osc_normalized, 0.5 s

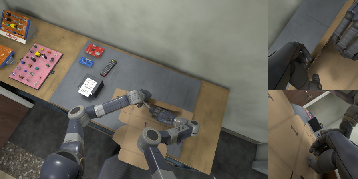R 487 -38 889, 30 52 -80, -20 85 48, 10, tips 17 40 120, 21 65 125, 4 65 125, -12 65 122, -28 67 109. L 530 62 915, -17 6 -98, -92 35 18, 23, tips 16 -19 107, 17 -69 106, 6 -44 74, -10 -40 66, -22 -39 60. Base. Camera 196 -1 1949, 35 14 -93, 37 -93 0

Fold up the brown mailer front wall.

[0.000, 0.000, 0.000, 0.000, 0.000, 0.000, -0.18, -0.001, -0.007, -0.004, 0.000, 0.000, 0.000, 0.000, 0.000, 0.000, 0.000, 0.000, 0.000, 0.000, 0.000, 0.000, 0.188, 0.008, 0.116, 0.000, 0.000, 0.000, 0.48, 0.000, 0.000, 0.000, -0.008, -0.037, 0.014, 0.000, 0.000, 0.000, 0.000, 0.000, 0.000, 0.000, 0.000, 0.000, 0.000, 0.000, 0.000]
